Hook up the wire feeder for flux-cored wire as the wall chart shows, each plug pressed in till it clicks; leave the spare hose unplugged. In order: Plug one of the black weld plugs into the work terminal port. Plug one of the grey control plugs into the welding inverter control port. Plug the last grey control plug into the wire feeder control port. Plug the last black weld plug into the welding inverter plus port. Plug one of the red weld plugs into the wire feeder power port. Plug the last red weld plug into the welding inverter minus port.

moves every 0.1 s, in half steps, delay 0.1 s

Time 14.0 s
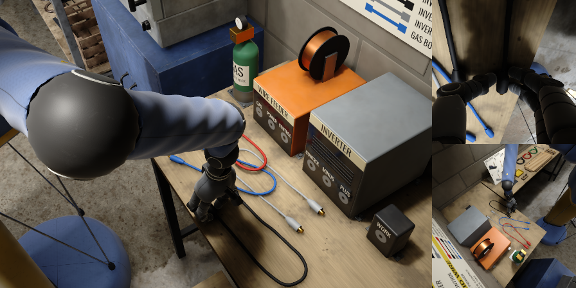C548 R486746411485598509421494438020t500475676i515517679m485519678e459584336

hold
R499486503502502499500i500493499
R501466502502506499500
R507436496502520499500t500504499i500497499m500498500
R521418488502536499500t500511496i500494497m500492498
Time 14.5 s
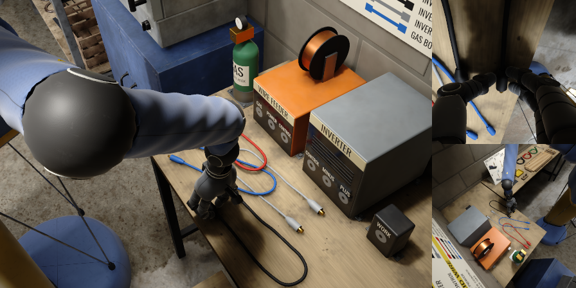C548 R487741411486598510419494442018t500475677i515511678m485519678e455579334

R547430473501544497500t500517494i500490495m500487496e450468474
R572454461501546497500t500503501i500497501m500496501e467492480
R588478453502548499500t500499503m500499502
R595494449502550499500t500497504m500500503
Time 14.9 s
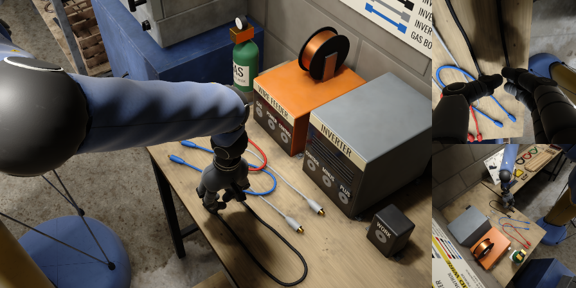C548 R496729406491599514406496466000t500487673i515504675m485510676e447574331

R597500448499550498500t500502501m500496500
R596498451498550497500t500505500m500495500e509524495
R593496453498550497500t500505500e511530496
R592496451498550497500t500505500e515530498
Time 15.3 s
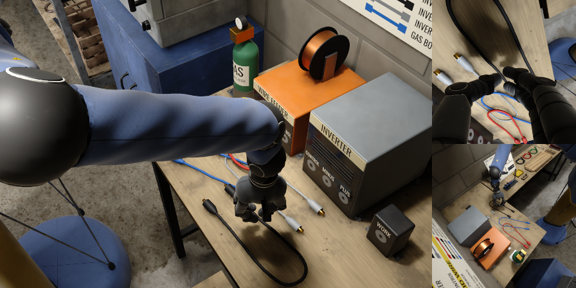C548 R520729394498599517400496508000t500487677i515507678m485508678e448578329

R595498449498550497500t500501499i500499499m500499499e523532503
R596498451498550497500t500507497i500494497m500493497e527534507
R596498451498550497500t500513494i500489495m500489495e528536509
R595498452498550497500t500516492i500488494m500487494e533540513
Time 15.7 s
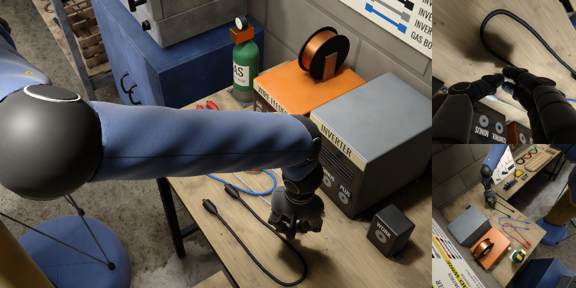C548 R542728382505599516410497544000t500491675i515505677m485505677e452585330

R593496453498548497500t500511495i500491496m500491496e537542516
R591498458498548497500t500505497i500496498m500496498
R588506472496546498500t500499501i500501501m500500501
R582514489496540498500t500498501m500501501
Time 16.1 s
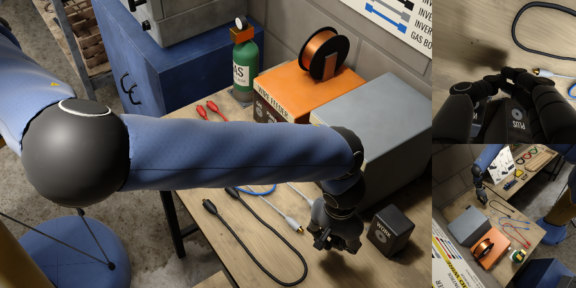C548 R562729372511599513432498573000t500493675i515504677m485504677e460593334

R564516507496528498500i500501500
R543514514496518498500
R518508511496510498500t500501500
hold
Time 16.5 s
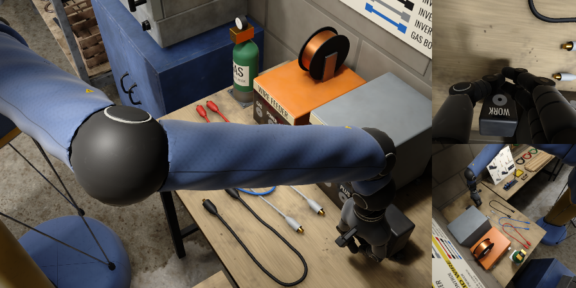C548 R574732373512599509446499584000t500491676i515505677m485505678e466599338

Ri500499500
hold
hold
hold
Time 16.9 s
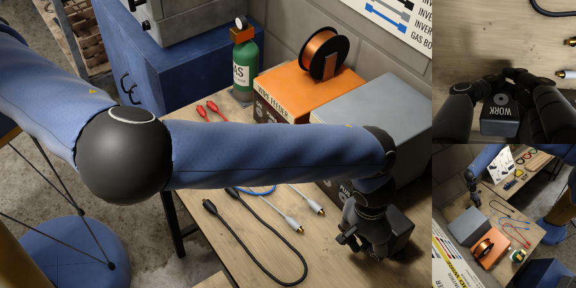C548 R575733373514599508447500585000t500491676i515505677m485505678e467599338

hold
R497496502
hold
hold
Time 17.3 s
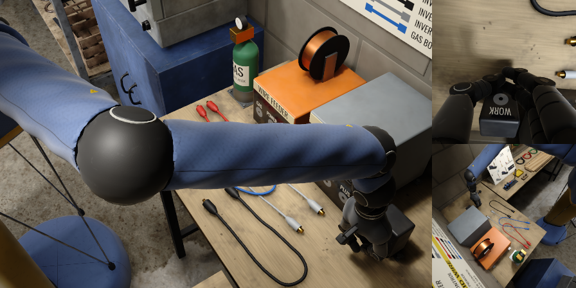C548 R575733374514599508447500585000t500491676i515505677m485505678e467599338

R497496499
hold
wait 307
R489484504t500499500i500501500m500501500
R474472511502496499500t500493501i500507501m500508501
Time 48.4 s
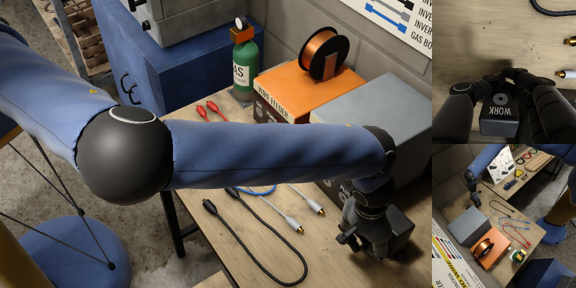C548 R575733374514599508447500585000t500491676i515505677m485505678e466599338

R445472520502484499500t500484501i500516501m500516501
R419482531501470502500t500480500i500522500m500522500e469476479
R402492538501456502500t500485500i500518500e469478479
R400496542503446501500
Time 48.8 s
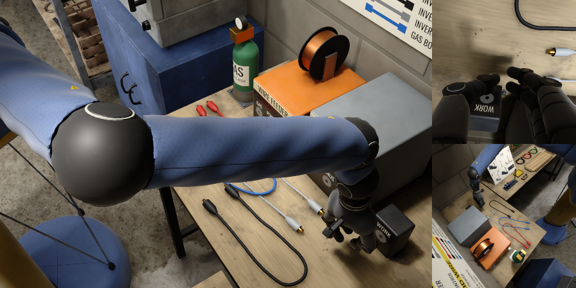C548 R562728379512599510435500576024t500475677i515521678m485521678e458592333

R400498542504444502500
R398498543502444503500
R398498543502444503500
R398496543502442503500e487480498
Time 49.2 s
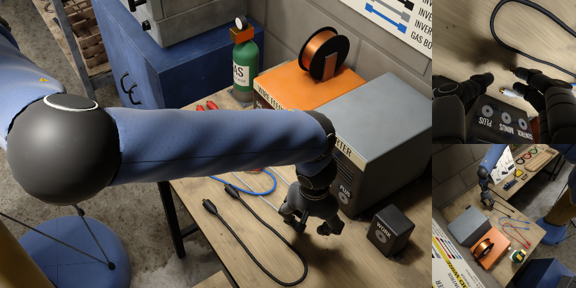C548 R541728388507599515410499543036t500470677i515528678m485528678e452583330

R398496543502442503500
R398498543502442503500
R398498543500444504500
R399498545500444504500e501486506
